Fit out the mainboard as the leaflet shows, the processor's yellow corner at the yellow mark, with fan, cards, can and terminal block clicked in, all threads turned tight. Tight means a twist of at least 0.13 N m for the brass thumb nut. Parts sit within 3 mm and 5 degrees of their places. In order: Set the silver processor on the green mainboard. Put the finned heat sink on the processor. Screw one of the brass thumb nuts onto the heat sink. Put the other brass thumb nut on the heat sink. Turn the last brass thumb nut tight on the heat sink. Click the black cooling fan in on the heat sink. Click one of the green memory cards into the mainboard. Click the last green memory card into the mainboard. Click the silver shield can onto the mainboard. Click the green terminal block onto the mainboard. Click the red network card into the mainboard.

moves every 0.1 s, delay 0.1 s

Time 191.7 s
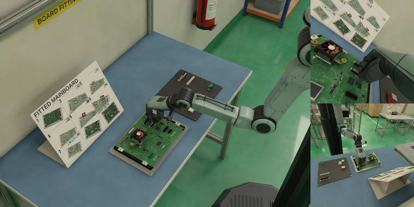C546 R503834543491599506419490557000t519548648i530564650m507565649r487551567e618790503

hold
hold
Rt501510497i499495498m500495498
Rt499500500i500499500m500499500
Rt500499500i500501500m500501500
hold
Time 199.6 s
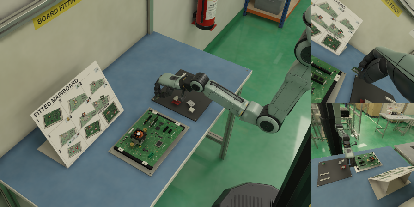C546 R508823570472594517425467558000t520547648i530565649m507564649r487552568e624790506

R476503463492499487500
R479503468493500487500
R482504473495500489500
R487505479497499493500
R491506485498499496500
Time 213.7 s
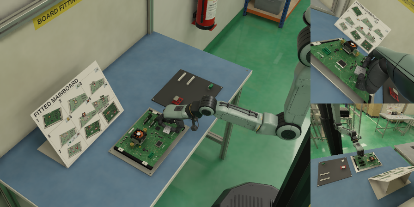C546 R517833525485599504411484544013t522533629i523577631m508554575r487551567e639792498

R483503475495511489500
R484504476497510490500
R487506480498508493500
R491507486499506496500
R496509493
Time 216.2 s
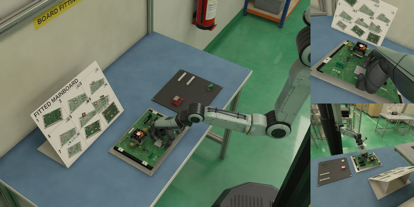C546 R510840512483596479419498559013t522533629i523577631m508554575r487551567e632792499

R501508500
R501511500
R501514499
hold
hold
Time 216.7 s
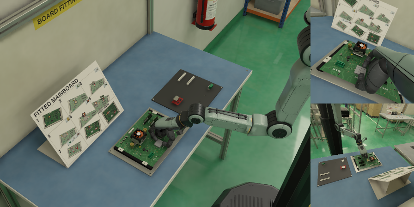C546 R510841512481596479419497559013t523534628i523578630m508554575r487551567e632791499

R500508500
R499504500
R499500500
R499498500
R499498500
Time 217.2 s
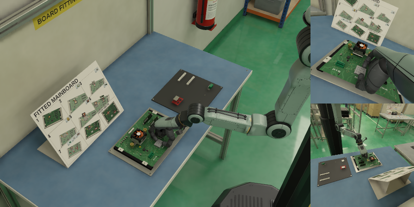C546 R510841512483596479419499559013t523533629i523577631m508554575r487551567e632792499

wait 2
Rt500507497i501493497
Rt500500499i500500499
Rt500499500i500501500
hold
R500499500t500499500i500502500
Rt500498500
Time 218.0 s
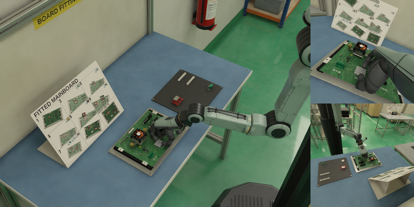C546 R509840512483596479419498559015t522532629i523578631m508554575r487551567e632792499

Rt500495500i499506500m500500501r500499501
Rt500496500m500499507r500498506
Rt500498500r500497508
Rm500500507r500498508
R500494500t500501499m500500507r500500506
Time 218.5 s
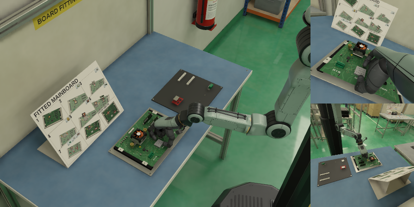C546 R509840512483596479419498559021t522528629i522584631m508553582r487548575e632792499

R500484500500500501500m500500507r500500504
R501474501501500503500i500500499r500500503
R504469502503500507500
R506469504503500509500
R507474507501500508500
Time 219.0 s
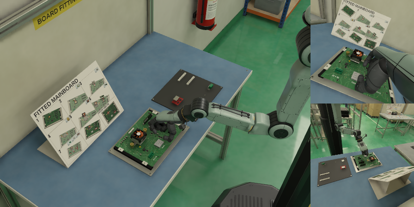C546 R510826513474595482420489559021t522529628i523584630m508553589r487548579e636792498

R507481509500500506500
R507487509500500504500
R507493509500500503500
R506498508
R504500505
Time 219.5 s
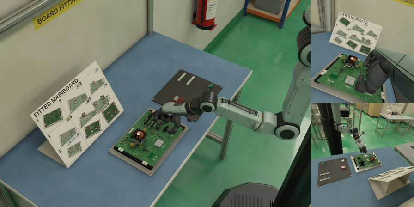C546 R514820518467593482421483559021t522529628i523584630m508553589r487548579e642792497

hold
R500501501
hold
R500500500
Rt500499502i499501503
Rt501493510i498509512
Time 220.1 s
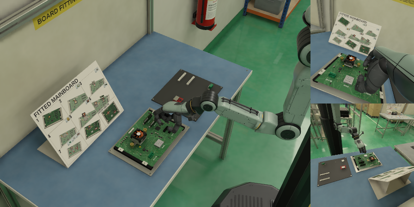C546 R514820519467593482421483559021t522529629i522584631m508553589r487548579e642792497

Rt501480519i497525519
Rt501467517i498533514
Rt498467508i500526505
Rt497479501
Rt497491499i500507499
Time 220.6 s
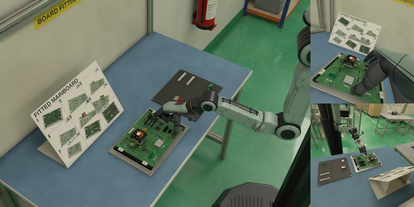C546 R514820519467593482421483559078t521490648i520621649m508553589r487548579e642792497

Rt498497499
hold
hold
R500498500
R500492500e500492500
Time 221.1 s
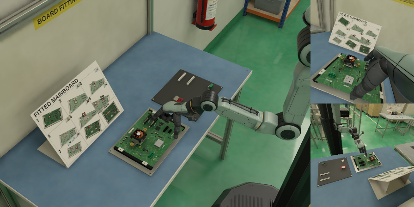C546 R514820519467593482421483559083t519487647i519625648m508553589r487548579e642792497

R500485500e500484500
R500484500e500482500
R500490500e501488500
hold
hold
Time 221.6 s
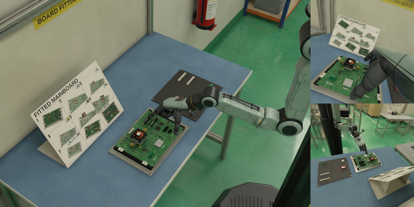C546 R514814519467593482421483559083t519487647i519625648m508553589r487548579e642785497

hold
hold
R507494508503496501500t500507502i500498501
R513490517506493501500t500510501i500495501
R517491523510492499500t500513501i500492501
R519494525514492498500t500512500i500491501
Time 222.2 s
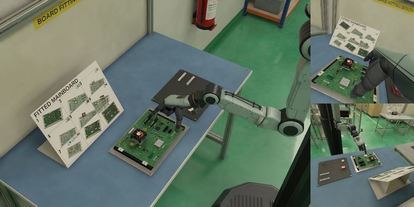C546 R518811524467593486417479552073t519495649i520621649m508553589r487548579e644785496

R519496525515492498500t500511500i500491500
R518498524515492498500t500510500i500490500
R518498525515490497500t500511500i500490500
R520499527514489497500t500511500i500490500
R522500529511487497500t500511500i500489500
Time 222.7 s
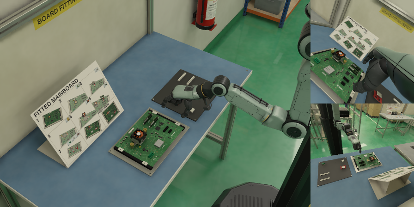C546 R528809539472596507409471529048t519512649i520605650m508553589r487548579e648785493

R522501531508486496500t500510500i500489500
R522501532507485496500t500509500i500489500
R523502533507484496500t500507500i500489500
R524502533507484495500t500502500i500495500
R523502533507484494500t500502500i500495500
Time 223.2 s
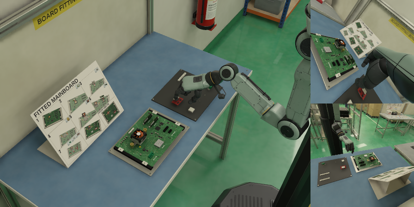C546 R541810556474596514403474498025t519526649i520588650m508553589r487548579e642785495

R523504532506484494500t500502499
R523504532506484494500t500499500i499500500
R523505533506484494500t500501500i500499500
R522506533506484494500t501508499i501492499m500500498r500500498
R523507532506484494500t500501500i500498500m500500501r500500501
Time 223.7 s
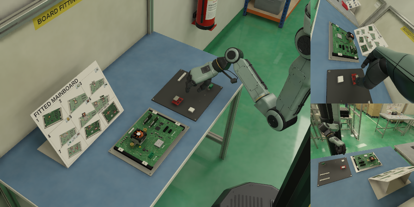C546 R554812574477596518407484466023t519527649i520586650m508553589r487548579e633785508

R523507532506484493500m500500501r500500501
R523508533506484493500
R523510534505484493500
R522512533502485492500
R521513532498486490500
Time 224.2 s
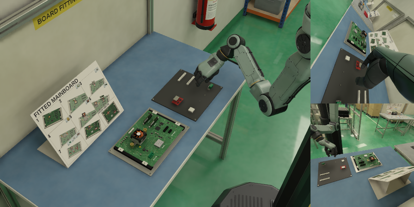C546 R567817593481596522421498438022t519528648i520584650m508553590r487548580e628781527

R518513529494488489500
R515513526492489489500
R512514521491490491500
R510515517492492493500
R509516514494493494500
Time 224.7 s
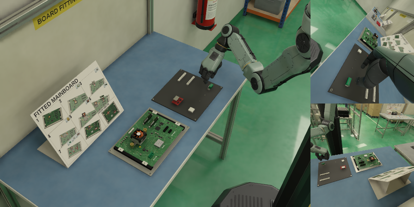C546 R577826607495600504438500421022t519528648i520584650m508553590r487548580e622769550

R506516510496494495500
R504515506498495497500
R502512503499497499500
R501509501
R500505500501499500500
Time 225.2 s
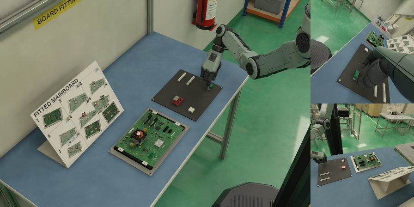C546 R579833610499600499445499417022t519528648i520584650m508553590r487548580e619763558

hold
R500500500500500500500
hold
hold
R500503499
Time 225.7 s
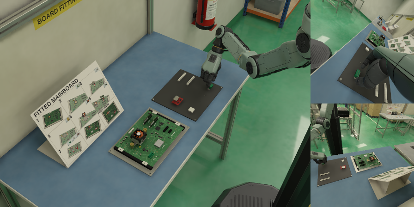C546 R579834610499600499445499417022t519528648i520584650m508553590r487548580e619763559

R501507498
R501510498
R500510500
R500508501
R500506500
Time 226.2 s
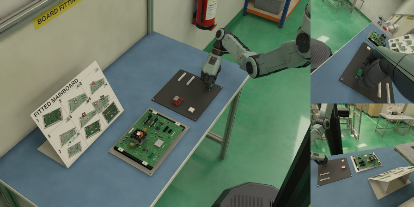C546 R579838610499600499445499417022t519528648i520584650m508553590r487548580e619762559

hold
hold
hold
R501500500t500503500i500497500
R501499500t500504500i501495500
R501499499500501499500t500504500
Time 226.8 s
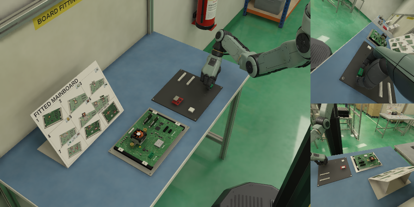C546 R579840610499600499445499417020t520529648i520583650m508553590r487548580e619762559

Rt500504500i501495500
R500500500500500500500t500504500i500496500
Ri500496500
Rt500504500i499500500
Rt500504499i501495499m500500499r500500499
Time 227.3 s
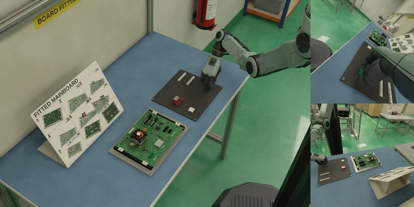C546 R580839609500600499444500417012t520534649i521578650m508553590r487548580e619762559

Rt501513496i502485495m500500497r500500497
R500498499t502521493i504476492m500499496r500500496
R498488497501500500500t502523492i504475491m500500496r500500496
R496479494502500501500m500500496r500500496
R492481487504500502500m500500496r500500497
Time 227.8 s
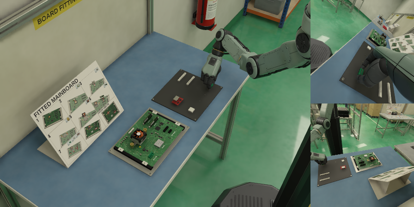C546 R579836609500600501444500417009t520536648i521576650m508552585r487548575e619765556

R488487479506500504500m500500496r500500497
R486491476507500505500m500500496r500501497
R484492473508500506500
R482494469509499508500m500500496r500501497
R480495465509499509500
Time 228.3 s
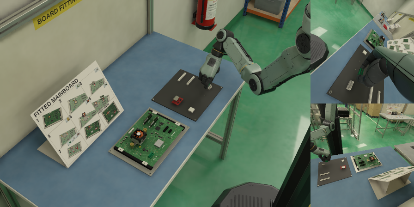C546 R572829598491599514444507417009t519536648i521576650m509553580r487549571e623777536

R475494460506500508500t503523493m500501497r500501498
R471494456502500506500
R469495455498499504500r500502499
R469497456496499503500
R469497456496499503500
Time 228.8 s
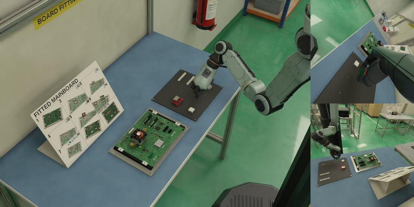C546 R557826575481596520444506417010t519536648i521576650m509554576r487551568e625782519

R470497455496499503500
R470498454496500503500
R469499454496500503500
R469499455496499504500
R469499456496499504500
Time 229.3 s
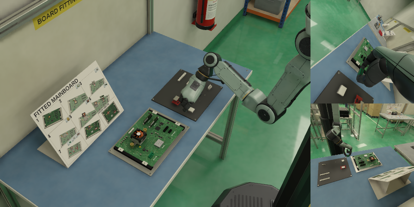C546 R540825550477596514444499417010t519536648i521576650m509554576r487552568e626784510

R470500456496499503500
R469501455496499503500
R469501455496499503500
R469501455496499503500
R469502455495500501500
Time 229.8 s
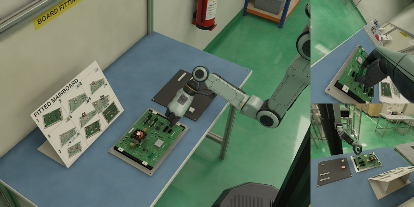C546 R523825526472596508446491416010t519536648i521576650m509554576r487552568e624784506

R469503456495500497500
R469503459495499490500
R470503463496499485500
R473503467497500485500
R477504472498500487500
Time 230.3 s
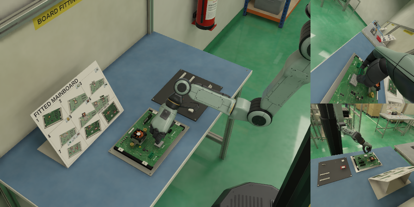C546 R507827503489599501445495417010t519536648i521576650m509554576r487552568e606780507

R483505478499500492500
R489505484500500496500
R494507491
R497508496
hold
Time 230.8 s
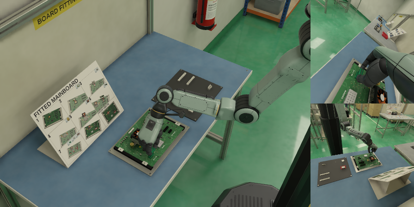C546 R501830494500600500445501417010t519536648i521576650m509554576r487552568e598776506

R500501500
hold
hold
R500502500498502498500
R499504501497503497500
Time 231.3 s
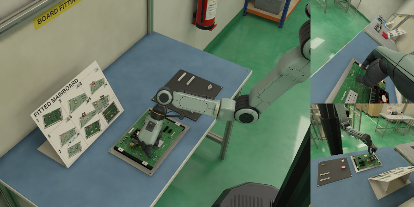C546 R501832493502600498443500418010t519536648i521576650m509554576r487552568e598776506

R499505501498502498500
R500505500
R500504499
R500504499
R500505500
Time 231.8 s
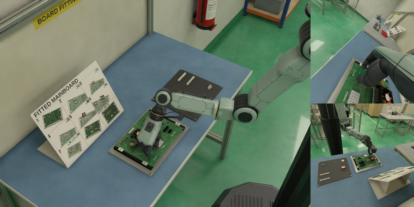C546 R501834493503600497442499418010t519536648i521575649m509554576r487552568e597776506

R500505500
R501507500
R501508500
R501511501
R501513501
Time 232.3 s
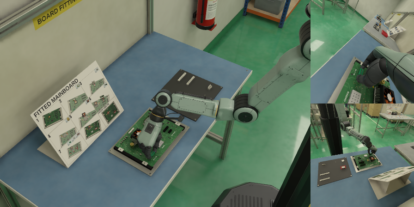C546 R501836493502600497442499418010t520536648i521575649m509554576r487552568e597776506

hold
hold
R501508500
R501503500
R500500500
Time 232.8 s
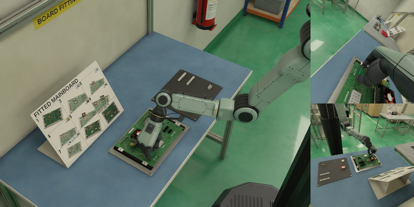C546 R501835493502600497442499418010t520536648i521575649m509554576r487552568e597776506

R500497500
R500497500
R500497500
R500497500500500500500
hold
Rt502518495i503482495
Rt501506499i501494499
Rt500499500i500501500
